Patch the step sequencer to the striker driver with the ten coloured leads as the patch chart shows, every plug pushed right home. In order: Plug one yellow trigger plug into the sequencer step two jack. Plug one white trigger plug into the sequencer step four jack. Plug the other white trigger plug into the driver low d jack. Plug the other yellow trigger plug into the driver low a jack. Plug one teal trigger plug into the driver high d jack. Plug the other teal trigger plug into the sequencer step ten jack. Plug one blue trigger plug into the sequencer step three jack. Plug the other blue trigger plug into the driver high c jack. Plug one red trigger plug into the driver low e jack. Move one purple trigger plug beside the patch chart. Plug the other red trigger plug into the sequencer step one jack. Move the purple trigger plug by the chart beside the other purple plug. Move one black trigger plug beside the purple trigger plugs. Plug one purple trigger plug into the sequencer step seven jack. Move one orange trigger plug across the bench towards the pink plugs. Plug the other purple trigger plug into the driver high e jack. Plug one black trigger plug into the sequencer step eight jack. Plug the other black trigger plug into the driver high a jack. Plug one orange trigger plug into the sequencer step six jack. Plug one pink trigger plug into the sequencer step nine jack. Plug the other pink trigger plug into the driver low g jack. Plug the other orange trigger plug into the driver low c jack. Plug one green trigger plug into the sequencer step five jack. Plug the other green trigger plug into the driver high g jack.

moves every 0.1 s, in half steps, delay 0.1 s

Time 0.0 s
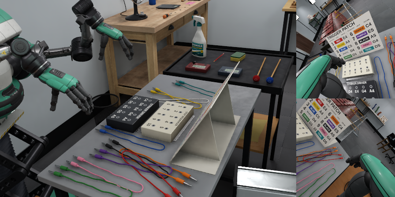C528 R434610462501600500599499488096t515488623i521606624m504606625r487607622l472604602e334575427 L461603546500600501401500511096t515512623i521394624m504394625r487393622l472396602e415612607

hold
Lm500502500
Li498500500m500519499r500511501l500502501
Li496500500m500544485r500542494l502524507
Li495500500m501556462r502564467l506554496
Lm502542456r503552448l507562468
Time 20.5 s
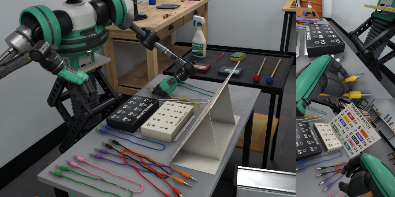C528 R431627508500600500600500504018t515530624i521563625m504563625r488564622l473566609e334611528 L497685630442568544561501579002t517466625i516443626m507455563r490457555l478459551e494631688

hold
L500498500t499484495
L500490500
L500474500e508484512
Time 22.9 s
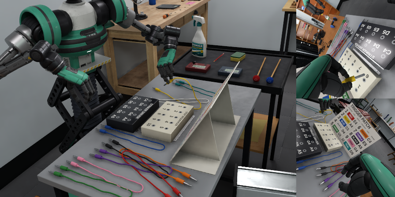C528 R431627508500600500600500504018t515530624i521563625m504563625r488564622l473566609e334610528 L515647580529594480563497577002t515466625i516443626m507455563r490457555l478459551e502624685

L521498432476502468500
L522500434476502468500
L521504435476502468500
L518520444477502470500
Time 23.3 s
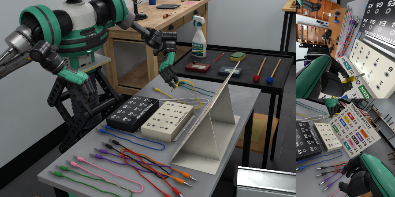C528 R431627508500600500600500504018t515530624i521563625m504563625r488564622l473566609e334610528 L521646563550578462564496577002t515466625i516443625m507455563r490457555l478459551e500629677

L513538459478502471500
L509544477483500478500
L504538488488500486500
L501524497
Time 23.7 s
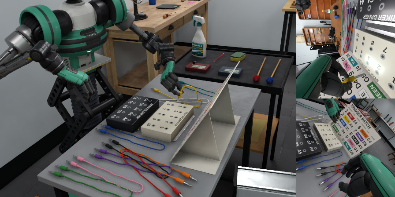C528 R431627508500600500600500504018t515530624i521563625m504563625r488564622l473566609e334610528 L523653556561564453564496577002t515466625i516443625m507455563r490457555l478459551e496633677

L500510500498500497500
hold
hold
hold
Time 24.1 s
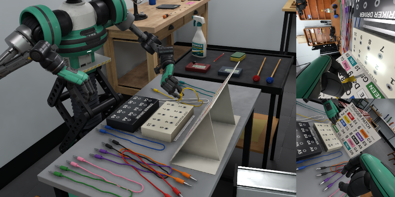C528 R431627508500600500600500504018t515530624i521563625m504563625r488564622l473566609e334610528 L523654556561563453564496577002t515466625i516443625m507455563r490457555l478459551e495633677

hold
hold
hold
hold
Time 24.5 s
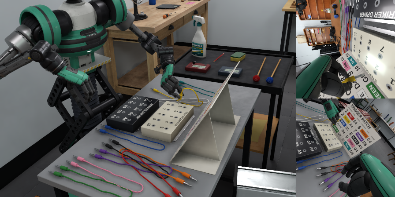C528 R431627508500600500600500504018t515530624i521563625m504563625r488564622l473566609e334610528 L523654556561563453564496577002t515466625i516443625m507455563r490457555l478459551e495633677

hold
hold
hold
hold
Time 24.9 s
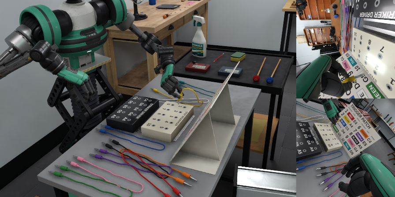C528 R431627508500600500600500504018t515530624i521563625m504563625r488564622l473566609e334610528 L523654556561563453564496577002t515466625i516443625m507455563r490457555l478459551e495633677

hold
hold
L503504501492500498500
L508508502483500497500
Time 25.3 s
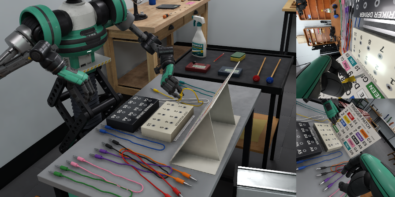C528 R431627508500600500600500504018t515530624i521563625m504563625r488564622l473566609e334610528 L524654556562562451564497577002t515466625i516443625m507455563r490457555l478459551e495634678

L511518505481500496500
L511522505482500495500
L507526503489500498500
L502524499
